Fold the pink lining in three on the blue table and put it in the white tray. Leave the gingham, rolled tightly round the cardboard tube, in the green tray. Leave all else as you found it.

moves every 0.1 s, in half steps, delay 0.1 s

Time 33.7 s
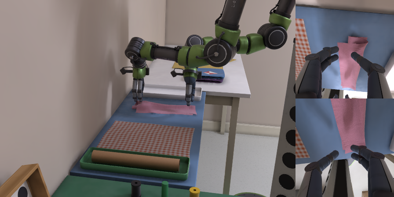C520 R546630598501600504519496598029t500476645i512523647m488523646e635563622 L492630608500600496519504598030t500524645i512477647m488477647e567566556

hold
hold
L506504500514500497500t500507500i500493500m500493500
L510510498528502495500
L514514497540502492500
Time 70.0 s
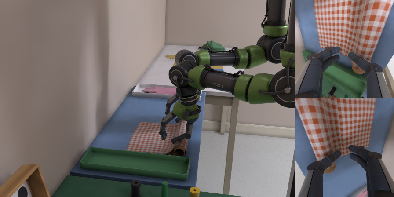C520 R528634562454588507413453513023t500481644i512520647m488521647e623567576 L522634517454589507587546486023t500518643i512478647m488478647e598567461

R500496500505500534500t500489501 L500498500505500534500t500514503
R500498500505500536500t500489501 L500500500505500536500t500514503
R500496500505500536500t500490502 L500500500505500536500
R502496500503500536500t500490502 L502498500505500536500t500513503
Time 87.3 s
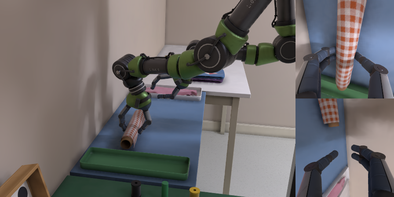C520 R512617592417554513446416508032t500475645i512524647m488524646e633565571 L488635540479598503597522486039t500530645i512474647m488474647e552555493

hold
hold
hold
hold
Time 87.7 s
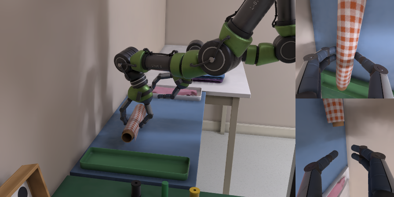C520 R512617592417554513446416508032t500475645i512524647m488524646e633565571 L489630540478597503597522486039t500530645i512474647m488474647e554556492

hold
L505498478502484498500
L508498458504468496500
L510498442504456494500
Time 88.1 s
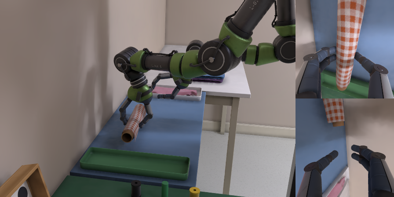C520 R512617592417554513446416508032t500475645i512524647m488524646e633565571 L489630539478598503597522488039t500530645i512474647m488474647e554556492

L512496439504454494500
L512496439504452494500
L512498439506452494500
L510498440506452494500
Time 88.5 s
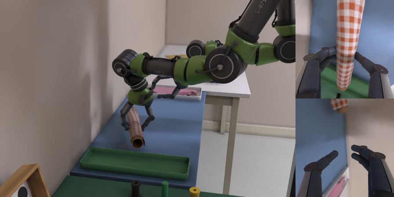C520 R512617592417554513446416508032t500475645i512524647m488524646e633565571 L491630529481598500597518515039t500530645i512474647m488474647e559560485

L510496440506452494500
L510496440504452494500
L512496437504452494500
L510498438504452494500
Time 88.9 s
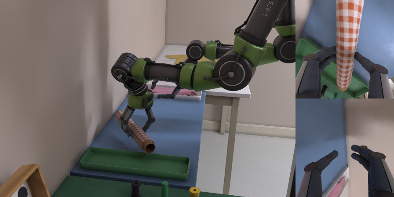C520 R512617592417554513446416508032t500475645i512524647m488524646e633565571 L492629518486599498589514543039t500530645i512474647m488474647e563563478

L512498439504452494500
L510496440506452494500
L512496439504454494500
L510498440504454494500
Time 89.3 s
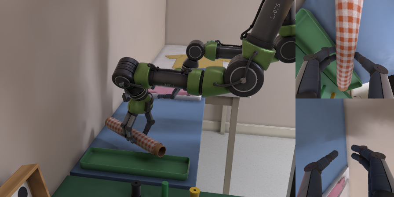C520 R512617592417554513446416508032t500475645i512524647m488524646e633565571 L494629508490599497573509567039t500530645i512474647m488474647e569565473

L510498440504452494500
L512498439504452494500
L510496440504452494500
L512498439506454494500
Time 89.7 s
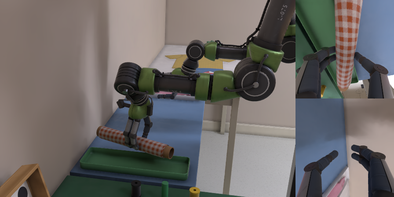C520 R512617592417554513446416508032t500475645i512524647m488524646e633565571 L495629497495600498551505586039t500530645i512473647m488474647e574566469

L510500442506454494500
L510514452508462494500
L507528466510472496500
L505542484512486496500
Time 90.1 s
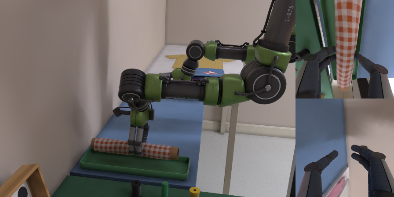C520 R512617592417554513446416508032t500475645i512524647m488524646e633565571 L497629487500600501527499596039t500530645i512473647m488474647e578567467

L504546496512494498500
L502540508
L502528512504500500500
L502514512
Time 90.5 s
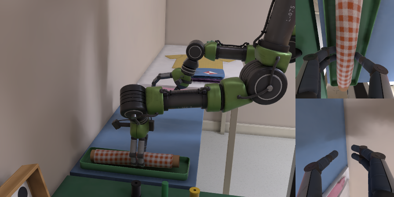C520 R512617592417554513446416508032t500475645i512524647m488524646e633565571 L497637486502600507520492598039t500530645i512473647m488474647e578567466

hold
hold
L504500502502500500500
hold
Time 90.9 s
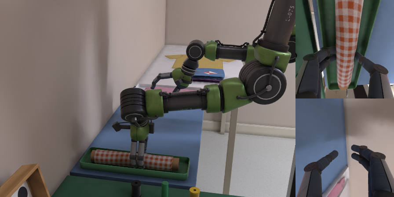C520 R512617592417554513446416508032t500475645i512524647m488524646e633565571 L497639487502600508520492598039t500530645i512473647m488474647e577567466

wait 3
Lt500490498i500508498m500507498
Lt500498500i500499500m500498500
Lt500504500i500493500m500493500
Lt500505501i500493500m500492500
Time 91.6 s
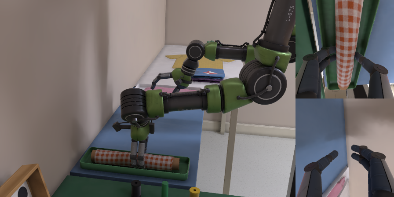C520 R512617592417554513446416508032t500475645i512524647m488524646e633565571 L498639487502600509520491598040t500530645i512473647m488474647e577567466

Lt500506501i500493500m500493500
Lt500503500i500497500m500496500
hold
Lm500499500
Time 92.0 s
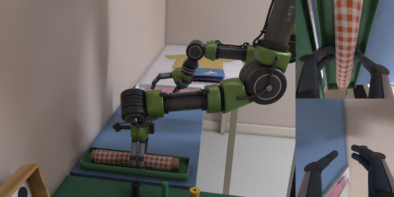C520 R512617592417554513446416508032t500475645i512524647m488524646e633565571 L498639487502600509520491598052t500535645i512466647m488466647e577567466

hold
L500496500
hold
L502492500
L502470500496500500500
L506442500494500502500
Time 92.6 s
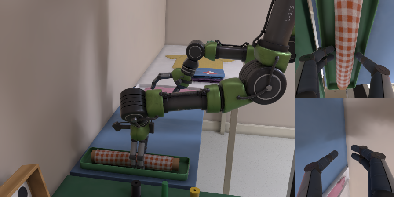C520 R512617592417554513446416508032t500475645i512524647m488524646e633565571 L497638487502600509520491598052t500535645i512466647m488466647e577567466

L516424497492500506500
L534420495492500510500
L558424492495500514500
L578428487497500518500
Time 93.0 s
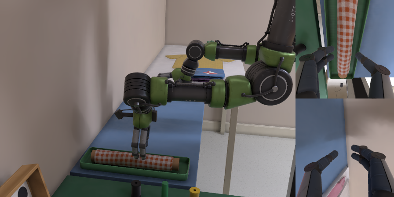C520 R512617592417554513446416508032t500475645i512524647m488524646e633565571 L499627487499600505520496598053t500535645i512466647m488466647e583567466

L591432484499498522500
L591436482501498522500
L566454487501500516500
L534476495500500508500
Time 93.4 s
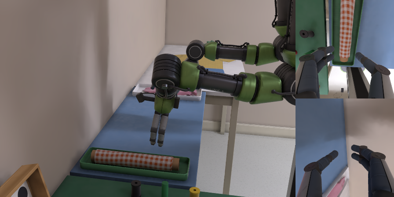C520 R512617592417554513446416508032t500475645i512524647m488524646e633565571 L513615484486599503520499598053t500535645i512466647m488466647e603567466

hold
L502500500
hold
hold
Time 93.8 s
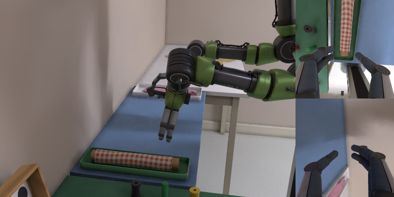C520 R512617592417554513446416508032t500475645i512524647m488524646e633565571 L517612484483598504520500598053t500535645i512466647m488466647e609566467

hold
hold
L502500500
hold
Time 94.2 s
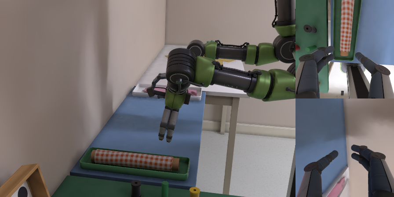C520 R512617592417554513446416508032t500475645i512524647m488524646e633565571 L517612484483598504520500598053t500535645i512466647m488466647e609566467

hold
hold
hold
hold
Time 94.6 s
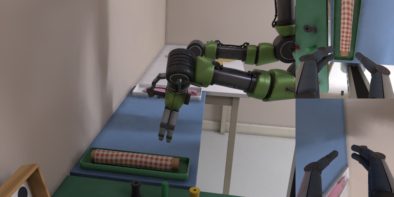C520 R512617592417554513446416508032t500475645i512524647m488524646e633565571 L517612484483598504520500598053t500535645i512466647m488466647e609566467

hold
hold
hold
hold
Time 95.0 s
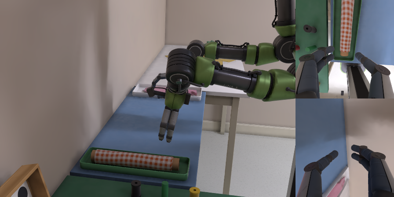C520 R512617592417554513446416508032t500475645i512524647m488524646e633565571 L517612484483598504520500598053t500535645i512466647m488466647e609566467

done
